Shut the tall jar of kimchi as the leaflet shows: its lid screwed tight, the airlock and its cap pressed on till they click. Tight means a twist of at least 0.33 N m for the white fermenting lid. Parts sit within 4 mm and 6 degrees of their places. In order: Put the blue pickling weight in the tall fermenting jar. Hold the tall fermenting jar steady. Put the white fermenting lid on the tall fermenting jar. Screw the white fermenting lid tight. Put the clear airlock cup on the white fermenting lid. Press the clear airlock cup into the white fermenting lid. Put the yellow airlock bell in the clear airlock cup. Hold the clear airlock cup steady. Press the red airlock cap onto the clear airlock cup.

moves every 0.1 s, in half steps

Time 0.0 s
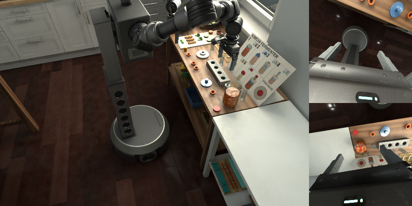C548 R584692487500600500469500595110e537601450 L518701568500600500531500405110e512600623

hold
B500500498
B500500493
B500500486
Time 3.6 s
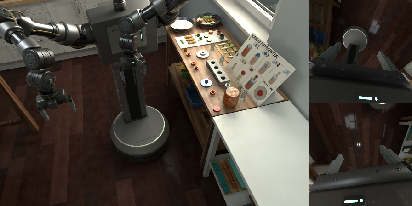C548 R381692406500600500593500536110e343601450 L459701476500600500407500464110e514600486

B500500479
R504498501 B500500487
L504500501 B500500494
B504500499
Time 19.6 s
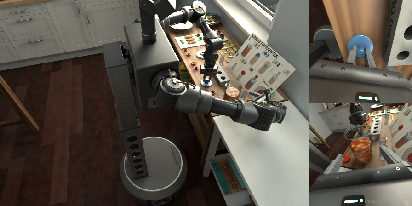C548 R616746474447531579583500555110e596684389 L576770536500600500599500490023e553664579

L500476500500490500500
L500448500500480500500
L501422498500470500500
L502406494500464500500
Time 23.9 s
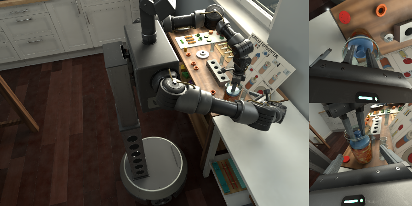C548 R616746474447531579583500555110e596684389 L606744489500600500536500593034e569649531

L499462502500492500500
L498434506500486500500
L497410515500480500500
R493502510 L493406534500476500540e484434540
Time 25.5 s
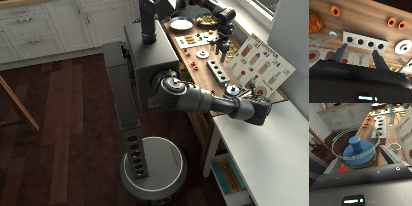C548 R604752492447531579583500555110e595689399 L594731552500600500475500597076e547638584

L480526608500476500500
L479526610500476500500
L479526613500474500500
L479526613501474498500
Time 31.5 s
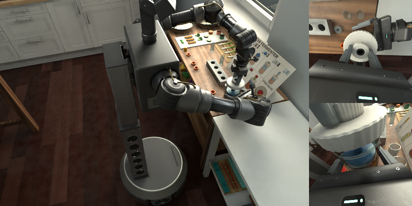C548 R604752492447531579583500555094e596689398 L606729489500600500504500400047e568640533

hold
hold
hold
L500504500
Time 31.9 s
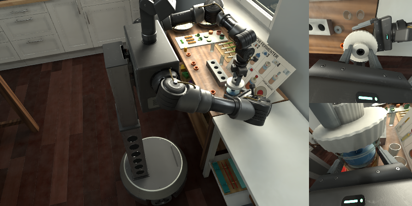C548 R604752492447531579583500555094e595689399 L606729489500600500504500400047e568640533

L498508499
L498512499
L498510499
L500510500
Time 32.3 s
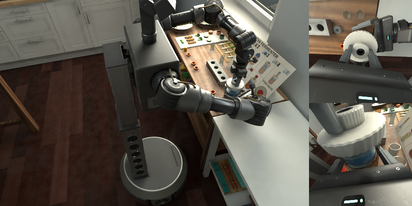C548 R604752492447531579583500555094e595689399 L606731489500600500504500400047e568642533

L499512502
L497512500
L497512500
L500510500
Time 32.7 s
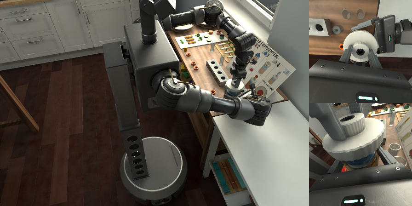C548 R604752492447531579583500555094e595689399 L606733489500600500504500400047e568643533

L500498500
hold
hold
hold
hold
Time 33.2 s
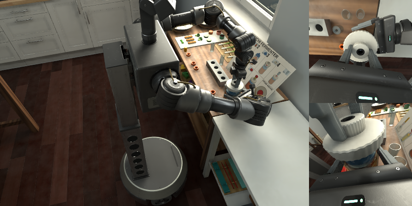C548 R604752492447531579583500555094e595689398 L606733489500600500504500400047e568643533

hold
L500500500499544502500
L500502500499590502500
L500502500500616500500e496474488
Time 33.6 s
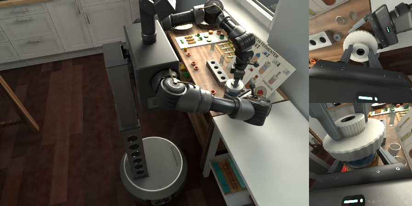C548 R604752492447531579583500555094e595689399 L606734489500600500465500406047e568642532

L498502499500616500500
L500502500500616500500
L500502500500616500500e494470484
L498502499500616500500
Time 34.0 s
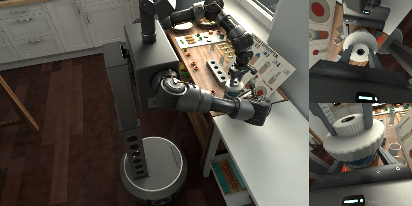C548 R604752492447531579583500555094e595689398 L606734489500600500408500462047e567636530

L498502499500616500500e496480485
L498502499500616500500e500498493
L498502499500616500500
L498502499500618500500e501504498
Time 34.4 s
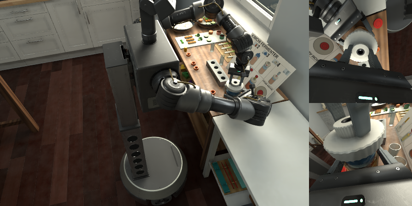C548 R604752492448531579583500555094e595689398 L606734489500600500409500541047e567633528

L498502499500618500500e502506501
L497502500500616500500e502506501
L497502500500616500500e501502498
L497502500500616500500e500500500
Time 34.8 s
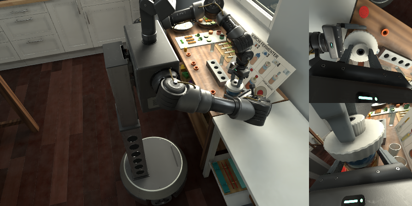C548 R604752492447531579583500555094e596689398 L606734489500600500468500595047e567634528

L497502500500616500500e500500500
L497502500500616500500e500502500
L497502500500616500500e502508504
L497502500500616500500e502506504
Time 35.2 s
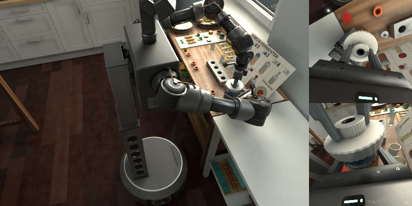C548 R604752492448531579583500555094e596689398 L606734489500600500547500588047e567634528

L497502500500616500500
L497502500500616500500e499498502
L497502500500616500500e501506506
L499502502500616500500e501506506
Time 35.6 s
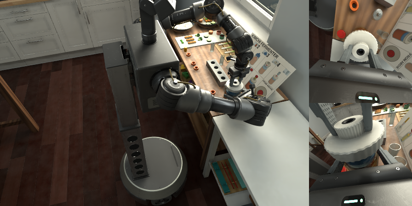C548 R604752492448531579583500555094e595689398 L606734489500600500596500526047e567634528

L499502502500616500500e499500504
L499500502500616500500e500500500
L499500502500616500500
L499500502500616500500
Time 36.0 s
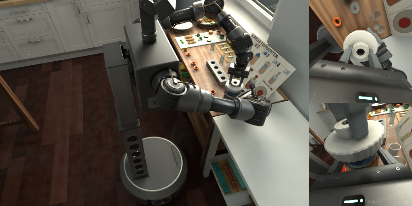C548 R604752492447531579583500555094e595689398 L606734489500600500585500448047e566633527

L499500502500608500514e495482489
L499500502500570500500
L499500502500528500500
hold
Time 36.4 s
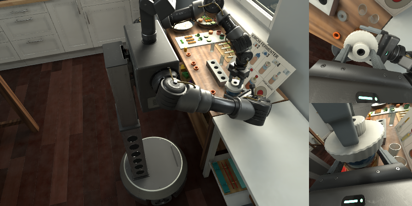C548 R604752492447531579583500555094e595689399 L606734489500600500556500417061e566631526

L500500500500494500500
L500498500500456500500
L500498500500414500500
L500498500500388500500
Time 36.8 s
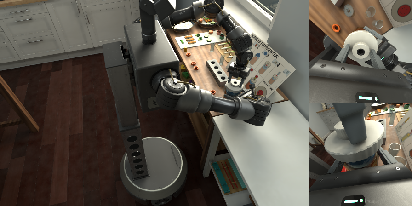C548 R604752492448531579583500555094e595689399 L606734489500600500584500445061e566632527

L500500500500384500500
L500500500500384500500
L500500500500386500500
L498500499500386500500
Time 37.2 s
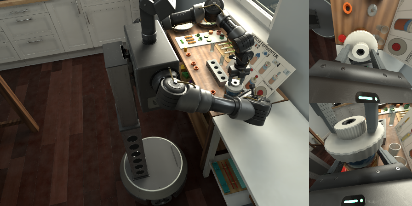C548 R604752492448531579583500555094e595689399 L606734489500600500597500523061e568638531

L498500499500386500500
L500500500500384500500
L500500500500384500500e502514504
L499500502500384500500
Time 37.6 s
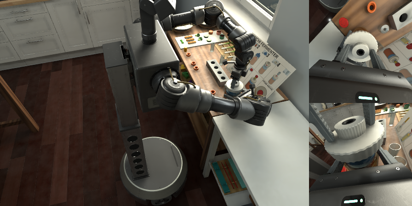C548 R604752492448531579583500555094e595689398 L606734489500600500550500586061e568644533

L500498500501386498500e500496497
L500500500500386500500e500496497
L500500500500394500500e500496493
L500500500500430500500
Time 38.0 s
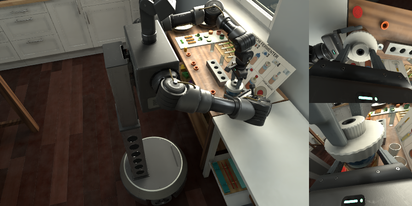C548 R604752492447531579583500555094e595689398 L606734489500600500477500597061e568643533

L500500500500472500500
hold
L500500500500500500470
hold
hold
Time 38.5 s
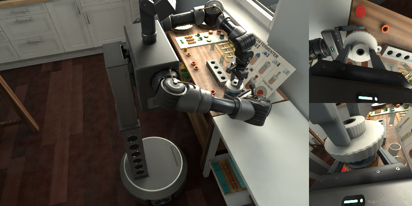C548 R604752492447531579583500555094e596689398 L606734489500600500472500596052e568644533

hold
hold
hold
L497500500500508500500
L497500500500540500500
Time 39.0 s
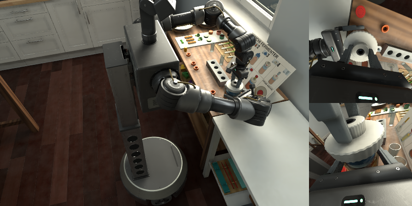C548 R604752492447531579583500555094e596689398 L606734489500600500473500596047e568644533

L497500500500578500500
L497500500500598500500
L497500500500604500500e495468487
L499500502500604500500
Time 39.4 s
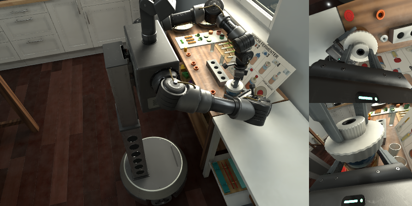C548 R604752492447531579583500555094e596689398 L606734489500600500533500594047e568639531

L497500500500604500500
L497500500500606500500
L499500502500600500500
L499500502500574500500e500496497
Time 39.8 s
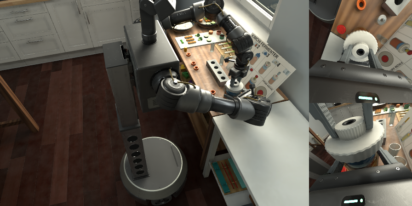C548 R604752492447531579583500555094e596689398 L606734489500600500587500549047e567634528

L497500500500548500500
L499500502500534500500
L497500500500530500500
L497500500500530500500
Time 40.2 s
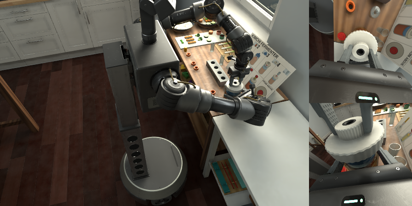C548 R604752492447531579583500555094e595689398 L606734489500600500597500522047e567634528

L497500500500530500500e500500500
L499500502500530500500e502508504
L499500502500528500500
L497500500500528500500
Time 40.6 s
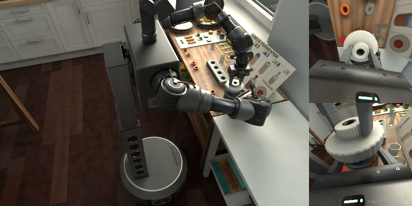C548 R604752492447531579583500555094e595689398 L606735489500600500600500502047e567634528

L497500500500530500500
L499500502500532500500e500502503
L499500502500530500500e503510507
L499500502500524500500
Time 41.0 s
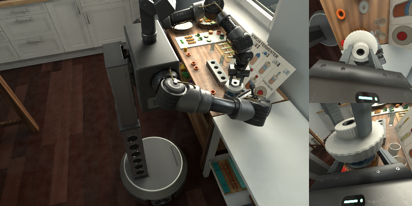C548 R604752492448531580584500555094e595689398 L606735489500600500598500482047e567634528

L499500502500516500500
R500500500500500500500 L500500500500498500500
hold
hold
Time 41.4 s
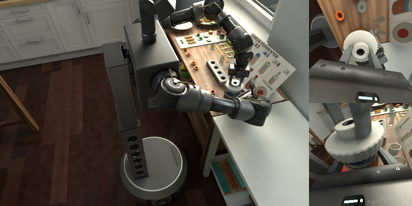C548 R604752492447531579583500555094e595689398 L606735489500600500598500478047e567635528

hold
hold
R499500502500502500516 L499500502500496500513
hold
hold
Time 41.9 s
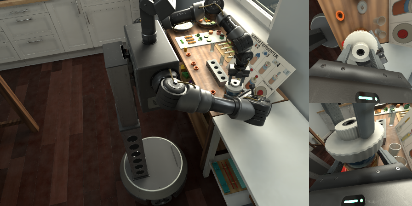C548 R604752492447531579583500555096e595689398 L606735489500600500598500479060e567635529

hold
R501498498 L500496500
R512492484 L500478500500492500500
R523482465 L499456504500482500476
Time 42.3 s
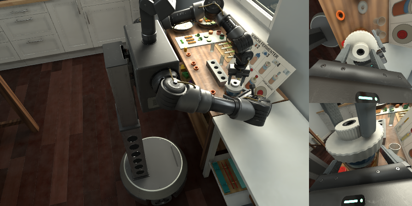C548 R604752491448531580584500555110e596689397 L606733489500600500598500481060e567634529

R535462447503500502500 L501452530500472500500
R540440437507500505500 L503462558500466500500
R533414450515500510500 L505496582500462500500
R523394467523498516500 L505528589500460500500
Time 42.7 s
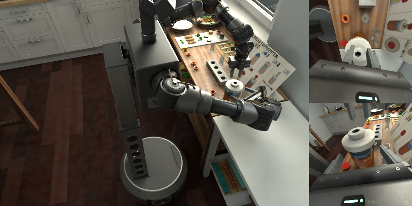C548 R612740480447525581584500554110e596684388 L606726499500600500600500504036e565630538

R515388479527498517500 L504558588500460500500
R513392482527498517460 L503568578500460500500
R508412486522498513460 L502578560500462500500
R504438491515498510460 L503582541500464500500
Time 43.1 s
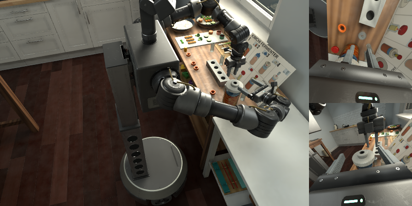C548 R614719476445505583583500556093e595683381 L607739515500600500595500532036e565640550

R502466497508498506472 L501574523500470500500
R501488498505500503500 L500556510501478498500
R500498500 L499530502501488498500
L498510499
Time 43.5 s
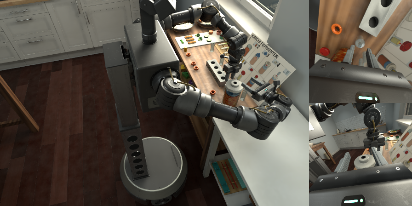C548 R615715476444500583583500556065e595684380 L607751518500600500588500547036e566650552

L500500497
hold
hold
L502514501
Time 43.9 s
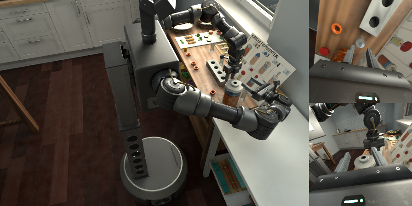C548 R615715476444500583583500556065e595684380 L607752518500600500588500547036e566650551

L500530500
L500540500
L500538500
L500536500
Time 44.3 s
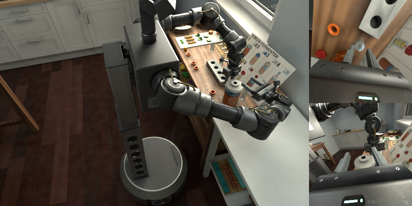C548 R615715476444500583583500556065e595684380 L607759518500600500588500547036e566655550

L498528499500498500500
L500516500
L500504500500500500500
hold
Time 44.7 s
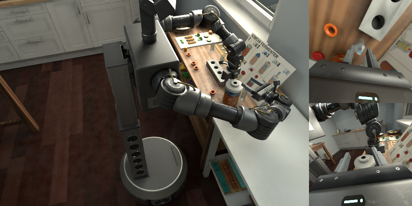C548 R615715476444500583583500556065e595684380 L607762518500600500588500548036e567658549

L499500502500500500464
hold
hold
hold
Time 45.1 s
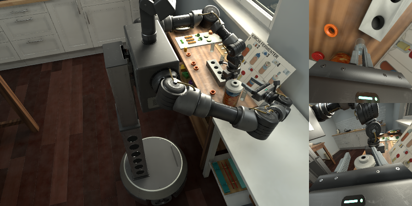C548 R615715476444500583583500556065e595684380 L607762518500600500588500548011e567658549

hold
hold
L498496499
L500478500
L500456500
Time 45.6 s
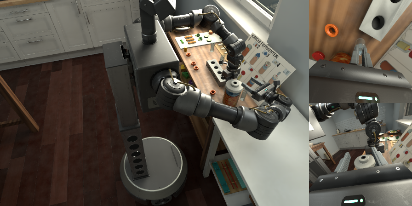C548 R615715476444500583583500556065e595684380 L607761518500600500588500548011e567657550

L500430500
L498412499
L500398500
L500396500
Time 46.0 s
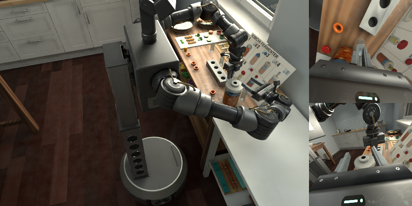C548 R615715476444500583583500556065e595684380 L607744518500600500588500548011e565645552

L499394494e486424500
L499396484e485424490
L499400470
L496408453
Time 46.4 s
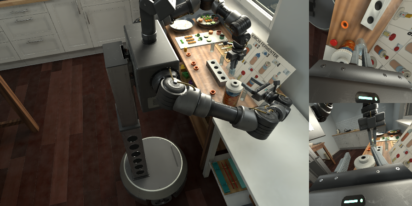C548 R615715476444500583583500556065e595684380 L607723515500600500588500548011e562630551

L495422435
L495438421
L495460413
R498500503 L497474414
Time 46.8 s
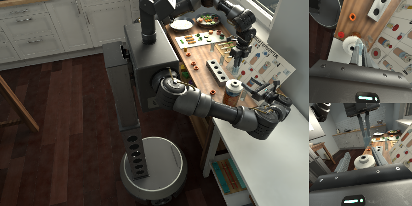C548 R615715476444500583583500556065e595684380 L606710500500600500588500548011e562622540

R488500516 L496486429
R479500534 L497492452
R468500548 L497496476
R462500557
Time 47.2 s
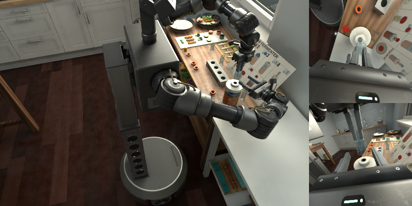C548 R611715481444500583583500556065e595685382 L606708489500600500588500548011e563622531

R463498555
R469498547
R475500539
R478500531
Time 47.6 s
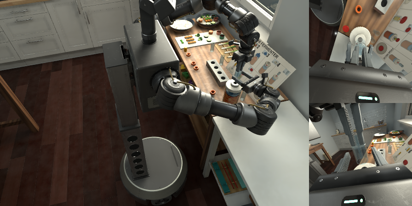C548 R604715491444500583583500556065e596685386 L606708489500600500588500548011e563622531

R487500518
hold
hold
R500500500500500500460
